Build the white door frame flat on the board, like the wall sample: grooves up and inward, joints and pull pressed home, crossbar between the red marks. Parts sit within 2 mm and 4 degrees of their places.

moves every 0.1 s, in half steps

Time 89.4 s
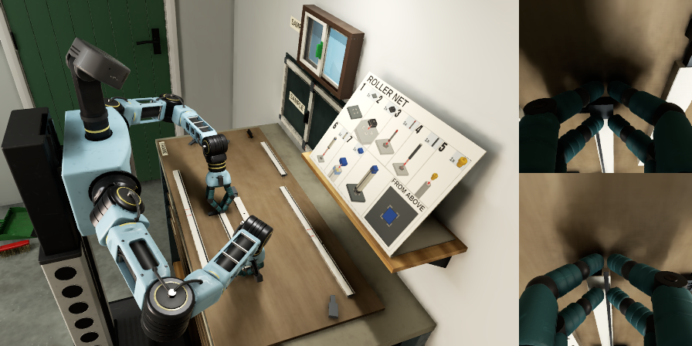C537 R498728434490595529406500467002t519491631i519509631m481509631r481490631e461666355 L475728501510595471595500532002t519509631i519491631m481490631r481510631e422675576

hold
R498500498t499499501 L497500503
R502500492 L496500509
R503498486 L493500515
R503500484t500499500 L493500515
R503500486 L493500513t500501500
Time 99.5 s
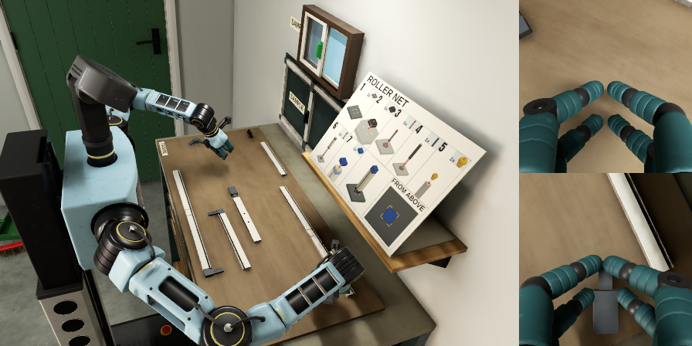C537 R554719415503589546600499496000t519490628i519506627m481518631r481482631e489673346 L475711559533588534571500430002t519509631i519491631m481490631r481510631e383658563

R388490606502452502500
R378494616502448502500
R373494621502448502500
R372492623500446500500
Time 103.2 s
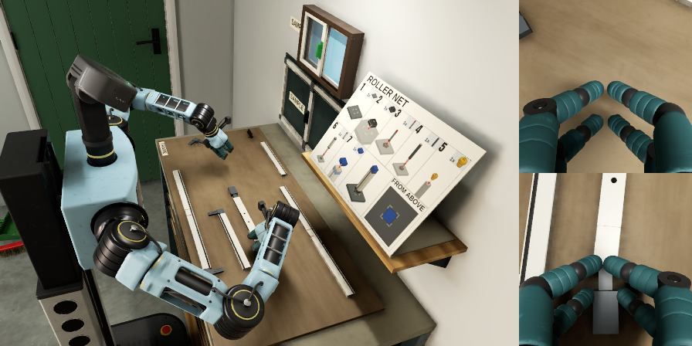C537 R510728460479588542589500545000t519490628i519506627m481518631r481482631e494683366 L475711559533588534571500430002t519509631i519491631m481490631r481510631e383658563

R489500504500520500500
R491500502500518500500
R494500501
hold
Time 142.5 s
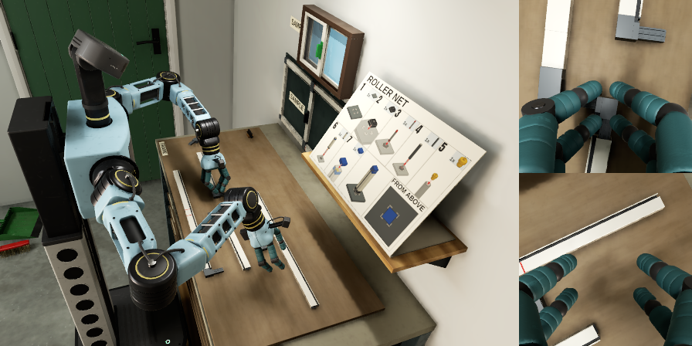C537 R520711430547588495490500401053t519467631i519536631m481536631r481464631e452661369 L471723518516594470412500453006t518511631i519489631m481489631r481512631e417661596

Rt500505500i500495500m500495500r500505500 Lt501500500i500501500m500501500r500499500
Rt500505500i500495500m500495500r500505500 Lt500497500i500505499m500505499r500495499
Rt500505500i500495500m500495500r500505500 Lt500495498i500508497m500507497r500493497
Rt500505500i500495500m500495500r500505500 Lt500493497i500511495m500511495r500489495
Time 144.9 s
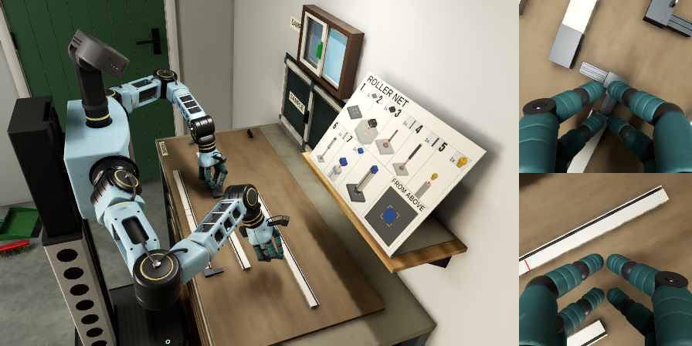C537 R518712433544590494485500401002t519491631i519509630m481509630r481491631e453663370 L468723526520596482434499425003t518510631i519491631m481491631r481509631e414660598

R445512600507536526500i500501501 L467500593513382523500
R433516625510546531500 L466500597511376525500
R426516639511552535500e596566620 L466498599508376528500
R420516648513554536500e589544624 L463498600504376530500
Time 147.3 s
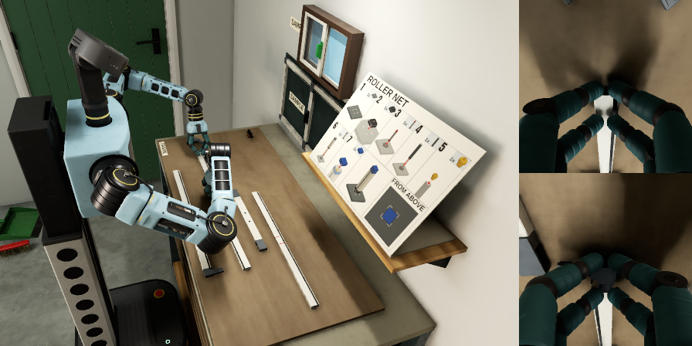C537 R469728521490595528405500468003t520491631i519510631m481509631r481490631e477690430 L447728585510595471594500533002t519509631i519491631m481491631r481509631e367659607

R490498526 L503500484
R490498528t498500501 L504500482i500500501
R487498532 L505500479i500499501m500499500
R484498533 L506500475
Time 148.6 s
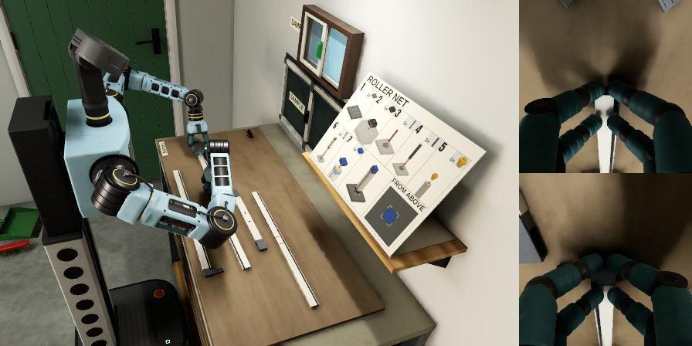C537 R468728525491596528405500468003t518490631i519509631m481509631r481490631e477690435 L447728585510595472595500533002t519509631i519491631m481489631r481509631e367659607

R502498482 L493500511i500496502m500501500
R505500479 L492500517t499501500
R507500479t500500501 L492502517
R503500484t502500501 L493502513t501500500
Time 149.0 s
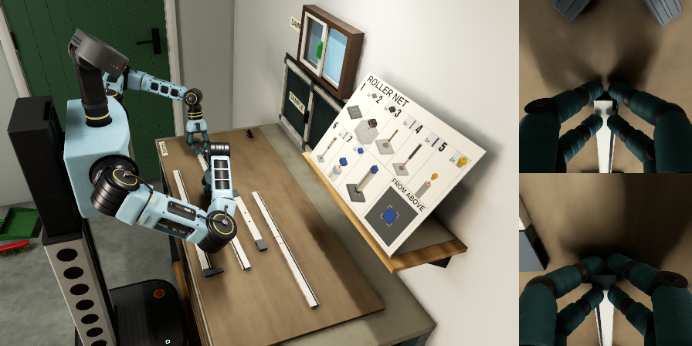C537 R469728522490595529405500467003t517490631i519510631m481510631r481490631e477691431 L446728588510595471594500533004t518510631i519490632m481490631r481509631e366659607

L496502507i500497501
hold
hold
hold
R500488498t500494500i500505500m500506500r500494501 L498488500t500506500i500491500m500495500r500506500
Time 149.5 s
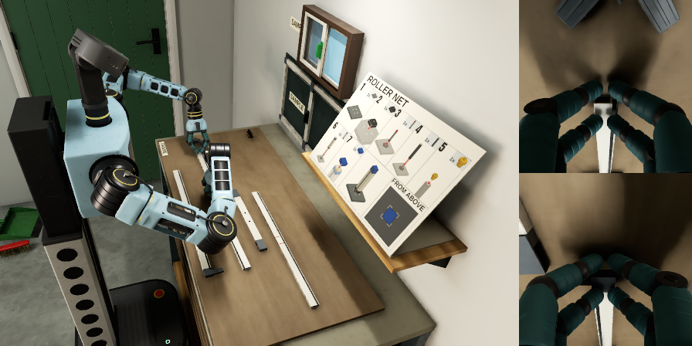C537 R469728521490595529405500467003t518490631i519510631m481510631r481490631e477691430 L446728588510595470594500533004t519510631i519490632m481490631r481509631e365659607

R500476498t500483500i500517500m500517500r500483501 L498472500502500500500t500516500i500478499m500484500r500517500
R506456493i500516500r500484500 L497454505508492502500i500478499
R512444484498500500500 L493444515515480505500i500490499
R531446462496500499500 L484454533528458514500i500499500
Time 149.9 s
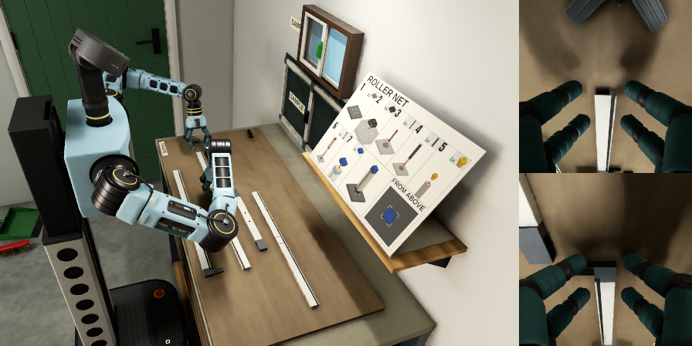C537 R470723521490595529405500468034t518475632i519525631m481525631r481475631e478689430 L445723590510596474593500536038t519525631i519470631m481476631r481524631e364658607

R554460440492500498500 L478472552540438523500i500503500
R582476416487500495500 L474488570550422534500i500503500
R603486396485500495500 L474496582554412543500
R616490382481500494500e503478448 L475498585550408550500e572500510
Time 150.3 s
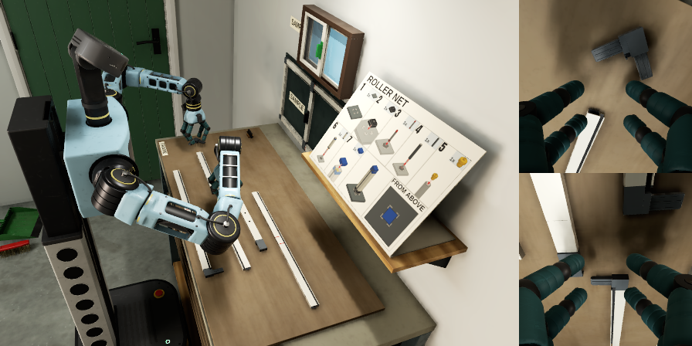C537 R480718510492597524405500468037t518474631i519527631m481526631r481474631e480684423 L442720600500600498574501567036t519526631i519473631m481474631r481526631e366658607

R622492375481500494500e500472428 L476500581544412551500
R622494374481500494500e500466436 L481500566533430544500
R623494372481500494500 L485498548523450534500
R623496372481500494500 L490498526514470521500
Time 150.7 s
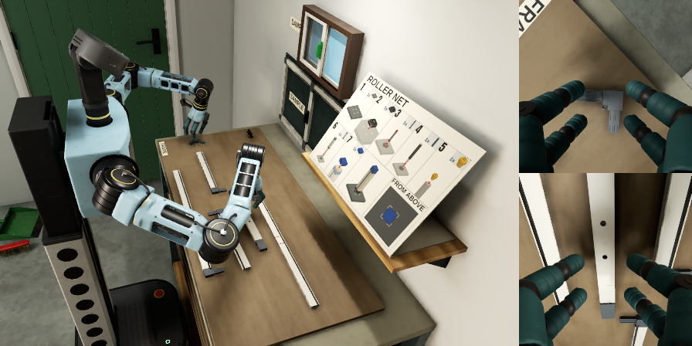C537 R500717491495599514405500467037t518474631i519527631m481526631r481474631e480680412 L438720611474596511541501591036t519526631i519474631m481474631r481526631e376658608

R622502374479500493500
R615514380481500492500
R604524392483500492500
R581526413487500493500
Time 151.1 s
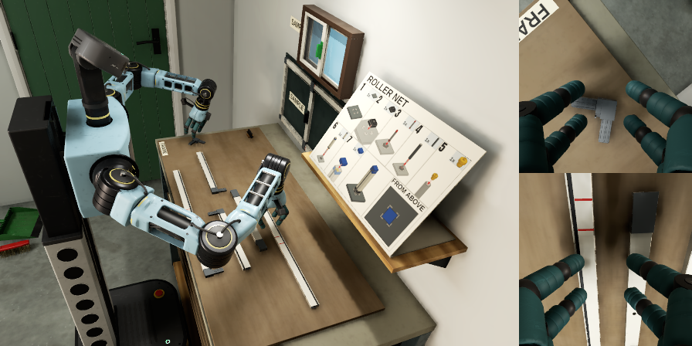C537 R518719473498600505405500467037t518474631i519527631m481526631r481474631e479675406 L437720613468594512535500594036t519526631i519474631m481474631r481526631e378658608

R559520437489498495500
R533512462
hold
hold
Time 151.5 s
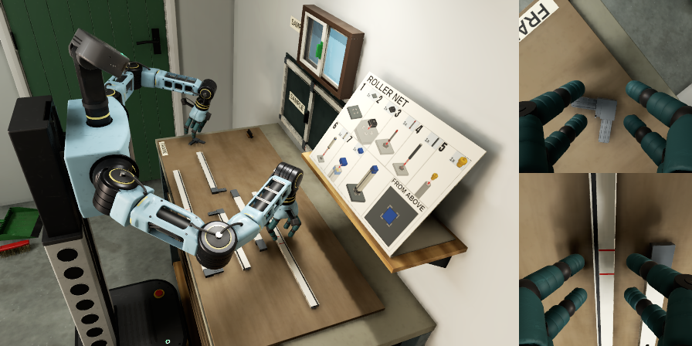C537 R526721465499600500406499467037t518474631i519527631m481526631r481474631e479675405 L437720613468594512535500594036t519526631i519474631m481474631r481526631e378658608

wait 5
L498498498
hold
hold
R498514498 L501510496
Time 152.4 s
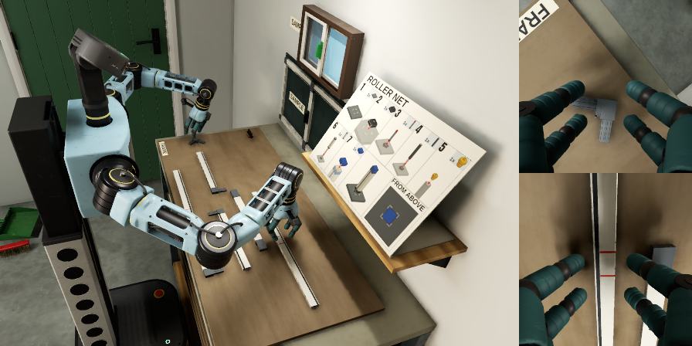C537 R526721465500600500406500467037t518474631i519527631m481526631r481474631e479675405 L437720613468594512535500594036t519526631i519474631m481474631r481526631e379658608

R498528498 L505524495
R498540498 L505534495
R500542498 L505538495
R500536498 L501534496
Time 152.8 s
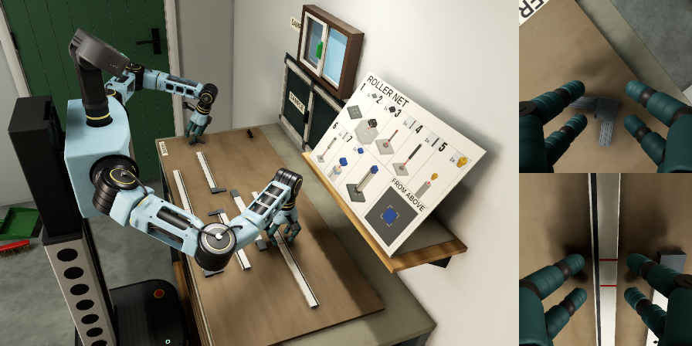C537 R526727465500600500406500467037t518474631i519527631m481526631r481474631e479676405 L438725612468594512535500594036t519526631i519474631m481474631r481526631e380659608

R498528498 L498528498
R497518497 L496520499
L494512501
L494506501
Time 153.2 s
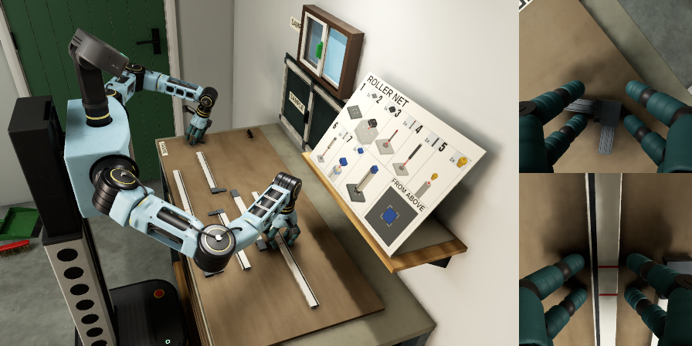C537 R526730465500600500406500467037t518473631i519527631m481526631r481474631e478678405 L438728612468594512535500594036t519526631i519474631m481474631r481526631e381660608

hold
hold
R500500500500502500500t500507500i500494500m500494500r500506500 L496502501t500494500i500506500m500506500r500494500
Rt500503500i500497500m500497500r500502500 L493502503t500495500i500505500m500504500r500496500
Rt500506498i500492498m500492498r500507498 Lt500496499i500507499m500507499r500493499
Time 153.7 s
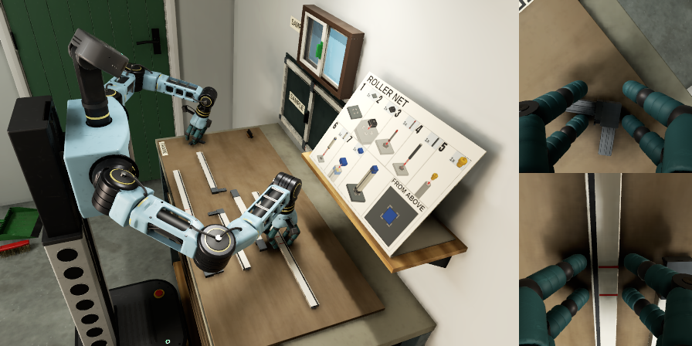C537 R526730464500600500406500467031t518477631i519523631m481523631r481476631e478678405 L438728613469594512535500594028t519522631i519477631m481476631r481524631e380660608

R498500502t500509497i500487496m500487496r500512496 Lt500493498i500512497m500513497r500487497
Rt500509497i500486496m500486496r500514496 Lt500491497i500513496m500515496r500486496
Li500511496m500513496r500488496
Lt500495499
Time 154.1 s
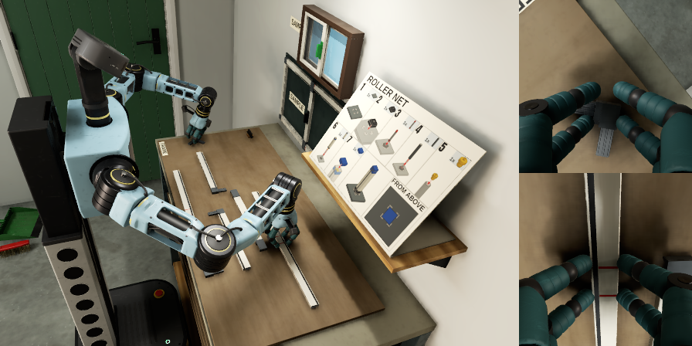C537 R526730465500600500405500467021t518481630i519518630m481518630r481481630e478678405 L437729613468594512535500594008t519513628i519489628m481481630r481518630e380660608

Lt500498500i500503499m500512496r500489496
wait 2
R498488498 L498494500
R498474498 L498490500
R495452497 L498484500
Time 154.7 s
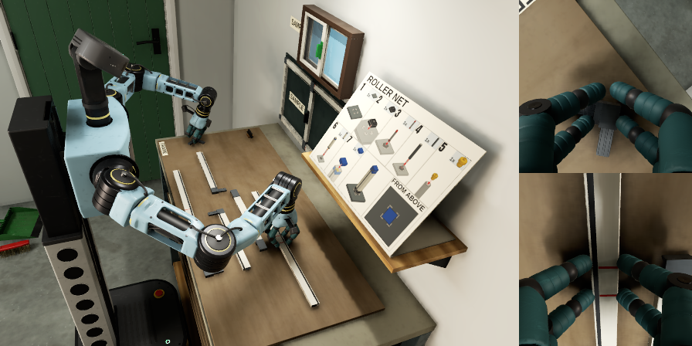C537 R526729465500600500405500467021t518481630i519518630m481518630r481481630e478677405 L437728613468594512535500594003t519511628i519492627m481481630r481518630e380660608

R483436494500498500500 L498480498
R452434485500494500500 L501476496500502500500
R426442482500486500500 L503472495500504500500
R428462492500472500500 L507468495
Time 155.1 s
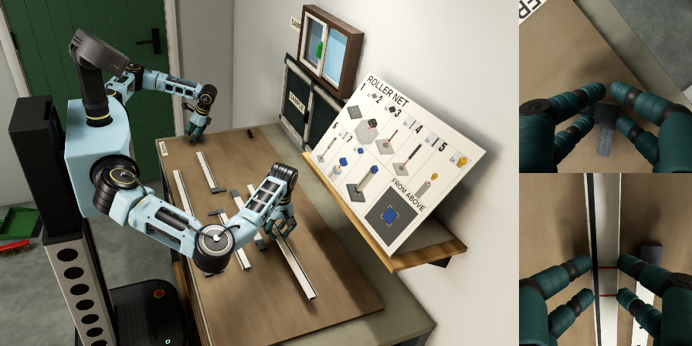C537 R521720463501600500406501465021t518481630i519518630m481518630r481481630e478674401 L438725613468594512535500594003t519511628i519492627m481481630r481518630e379659608

R445480508500454502500 L510466494500506500500
R467492528500438502500 L518470492500510500500
R477498540500426502500 L527476490500516500500
R482498545500420502500 L540482486500520500500
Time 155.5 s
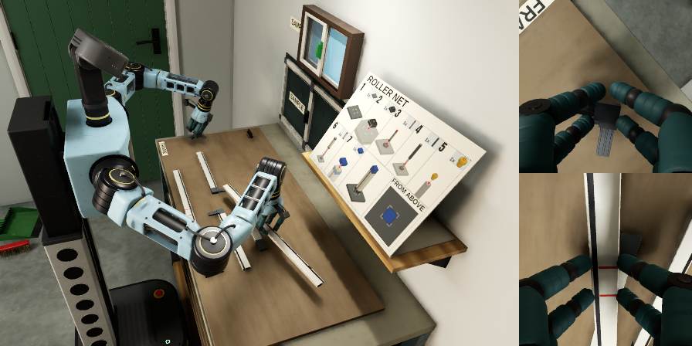C537 R514717466500600500420500440021t518481630i519518630m481518630r481481630e477674400 L440720612469594514540500592003t519511628i519492627m481481630r481518630e381658608

R482498545502416500500 L547486482500524500500
R482498545502416500500 L554490479500528500500
R482498545502416500500 L559492476500530500500
R482498545500416500500 L567494474500534500500
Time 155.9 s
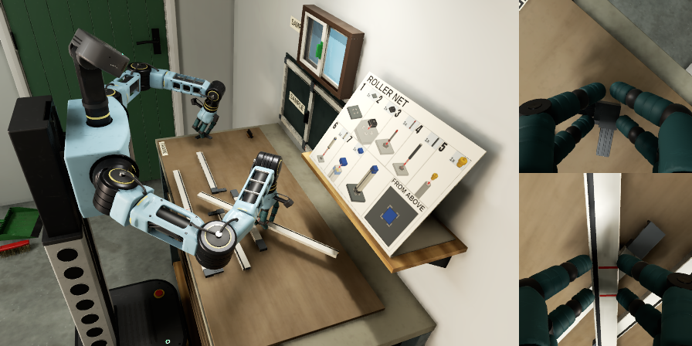C537 R512717473500600500454500411021t518481630i519518630m481518630r481481630e479674405 L448719609471594518552500585003t519511628i519492627m481481630r481518630e388658607

R481498547500416500500 L572494471500538500500
R481500547500416498500 L576496470500540500500
R482498545502416498500 L576496470500540498500
R482498545502416500500 L576496470500540498500
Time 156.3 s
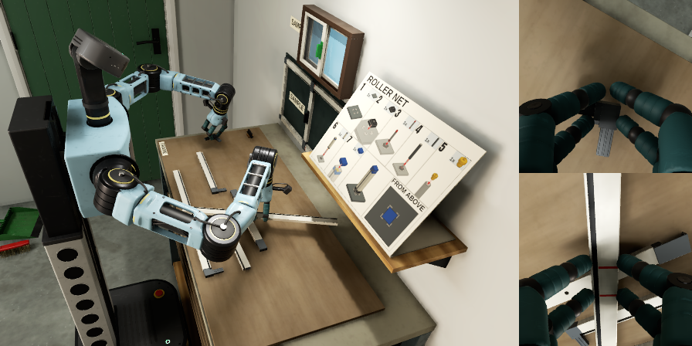C537 R509717481500600500498500400021t518481630i519518630m481518630r481481630e481673410 L460718605474594523568501573003t519511628i519492627m481481630r481518630e399659605

R482498545502416500500 L576496470500540498500
R482498545500416500500 L578496470500540498500
R481498547500416498500 L578496470500540498500
R482498545500416498500 L574498471500540498500
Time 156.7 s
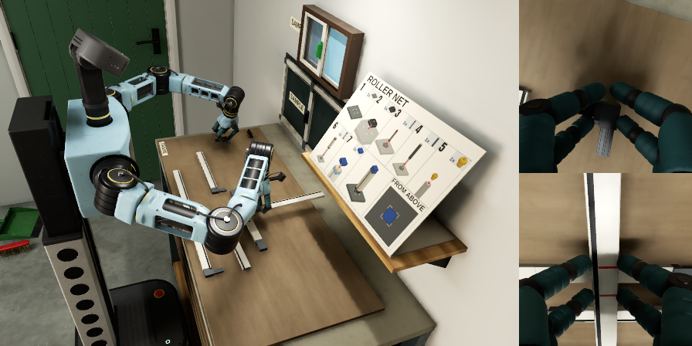C537 R506717488500600500542500409021t518481630i519518630m481518630r481481630e483673416 L473718601480594528582501557003t519511628i519492627m481481630r481518630e408659601

R482498545502416500500 L570498472500538498500
R482498545502416500500 L567500474500536498500
R482498545500416500500 L565500475500534498500
R482498545500416500500 L556502478500530498500
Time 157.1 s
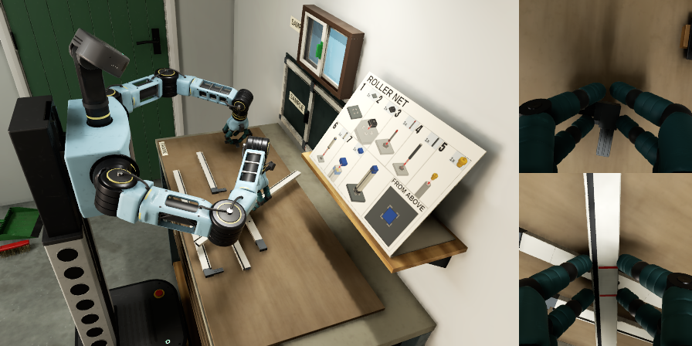C537 R504717495500600500577500437021t518481630i519518630m481518630r481481630e484672422 L484718598486594531592501539003t519511628i519492627m481481630r481518630e417659596

R483498548500416500500 L545506481500524498500
R493498550500416500500 L534510485500520500500
R510498556502416498500 L527512488500516500500
R548498568502416498500 L521514490500512498500
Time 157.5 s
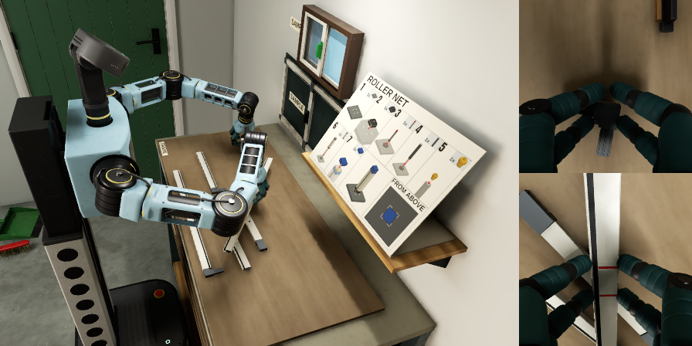C537 R503717503500600500597500477021t518481630i519518630m481518630r481481630e485670429 L491719595490594532596501528003t519511628i519492627m481481630r481518630e421659593

R581498579502416498500 L514516493500508498500
R591502578500422498500 L507518495
R579508569500432498500 L502520498
R551518546500450498500 L498520498
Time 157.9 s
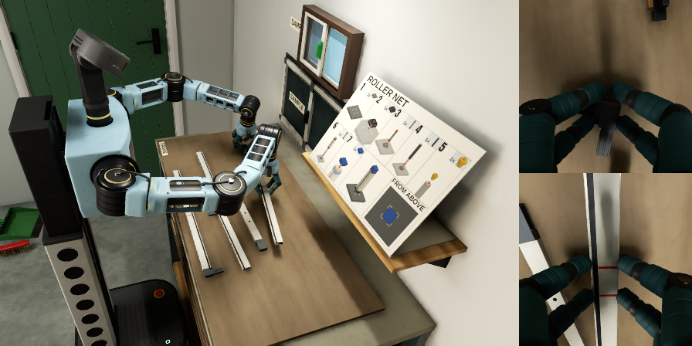C537 R515718515499600500598501520021t518481630i519518630m481518630r481481630e483667446 L493722595492594533597500525003t519511628i519492627m481481630r481518630e423660592

R527528526502468498500 L498518498
R510538510 L498518498
R502546500 L498516498
R498546498500498498500 L498516498
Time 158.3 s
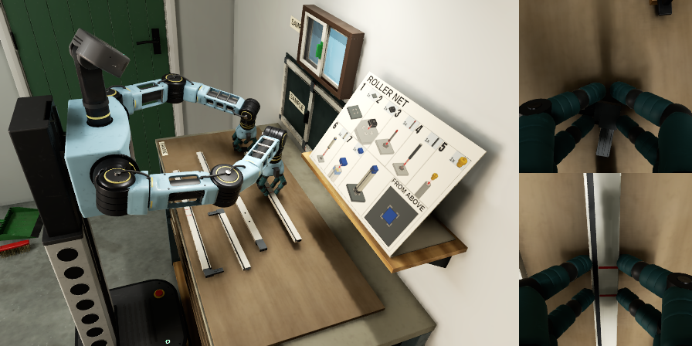C537 R518723519499600500594501533021t518481630i519518630m481518630r481481630e481667452 L493726595492594533597500524003t519511628i519492627m481481630r481518630e423662591

R498542498 L498514498
R498532498 L497512497
R498522498 L497508497
R498512498 L497506497
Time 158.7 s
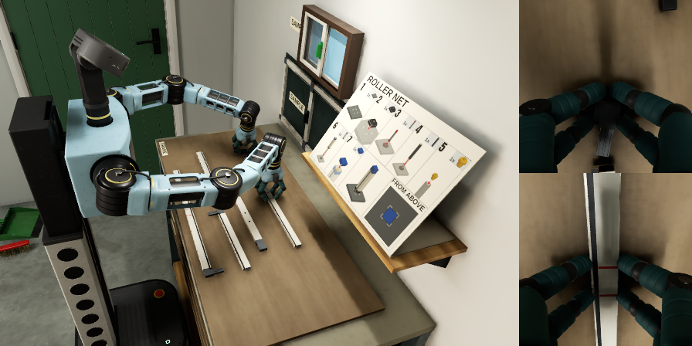C537 R519729519500600500594500533021t518481630i519518630m481518630r481481630e480670452 L493728595492594533597500525003t519511628i519492627m481481630r481518630e423663591

L498504498
hold
hold
L498500498
hold
